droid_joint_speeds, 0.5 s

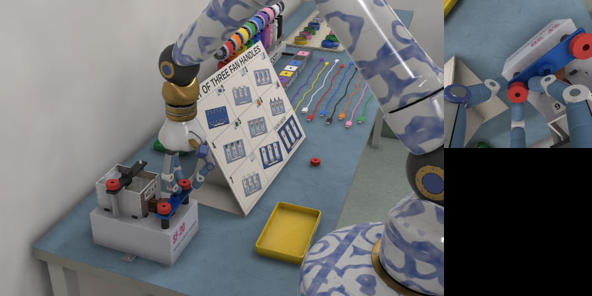R joints 9 38 7 98 -7 44 -31, 545 -35 129, 0 0 -100, 85 53 0, 30, tips 0 -23 147, 20 11 146, -19 11 146. Torso joints 589. Base. Camera -33 666 714, 50 -72 -49, -82 -57 0

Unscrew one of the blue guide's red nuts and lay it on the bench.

[-0.39, 0.01, -0.52, -0.01, 0.46, 0.02, 1.78, 0.79, 0.000, 0.000, 0.000, 0.000, 0.000, 0.000, 0.000, 0.000, 0.000, 0.000, 0.000, 0.000, 0.000]
